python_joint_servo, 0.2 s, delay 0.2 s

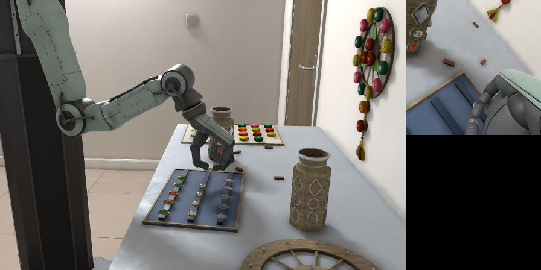R joints -37 10 108 9 -91 -28, 460 332 43, 1 -18 -98, 42 89 -16, 2, tips 23 40 129, 24 70 131, 8 54 75, -14 51 67. Torso joints 644. Camera 1261 -188 431, -82 50 -29, 52 85 1
arm.servo_j([-0.640, 0.177, 1.877, 0.158, -1.587, -0.485])
arm.gripper.move(0.002)
arm.move_thumb(0.023, 0.040, 0.129)
arm.move_index(0.024, 0.070, 0.131)
arm.move_middle(0.008, 0.054, 0.075)
arm.move_ring(-0.014, 0.051, 0.067)
torso.move(0.644)

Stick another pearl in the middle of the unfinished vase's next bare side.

arm.servo_j([-0.760, 0.302, 1.733, -0.114, -1.546, -0.580])
arm.gripper.move(0.000)
arm.move_thumb(0.023, 0.047, 0.127)
arm.move_index(0.025, 0.064, 0.128)
arm.move_middle(0.008, 0.053, 0.076)
arm.move_ring(-0.014, 0.051, 0.068)
